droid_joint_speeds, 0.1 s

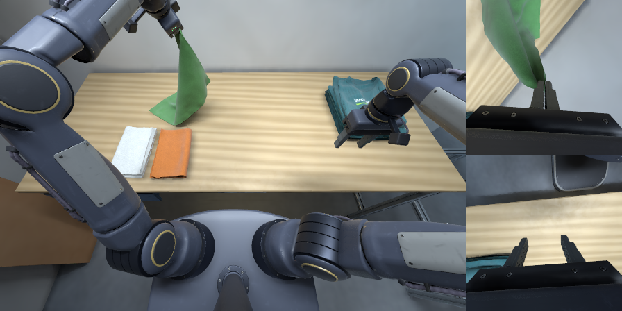R joints -63 -12 -66 108 -32 78 5, 334 -353 1051, 0 0 -100, 0 100 0, 60. L joints -7 29 14 61 -40 58 -34, 670 187 1207, 67 1 -75, 61 58 55, 3. Torso joints 499. Base. Head 0 60. Camera 39 -5 1496, 50 0 -87, 0 -100 0

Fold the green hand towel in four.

[-0.01, 0.01, 0.00, 0.00, 0.01, 0.00, 0.00, 0.46, 0.01, 0.00, 0.00, -0.01, 0.01, 0.00, -0.01, 1.00, 0.000, -0.008, -0.071, 0.00, 0.00, 0.00]
